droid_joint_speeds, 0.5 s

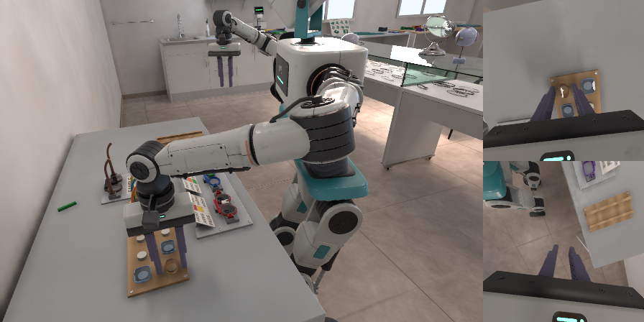R joints 101 82 -71 122 -72 114 -33, 319 -369 220, 0 0 -100, 97 -23 0, 28. L joints 107 68 -121 88 -83 76 -58, 462 454 31, 0 0 -100, 97 25 0, 42. Torso joints 367. Base. Camera 318 915 534, -4 -88 -48, -100 6 -3

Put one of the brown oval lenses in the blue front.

[0.00, 0.00, 0.00, 0.00, 0.00, 0.00, 0.00, 0.78, 0.06, 0.01, 0.03, 0.05, 0.00, 0.08, 0.04, 0.77, 0.000, 0.000, 0.000, 0.000]
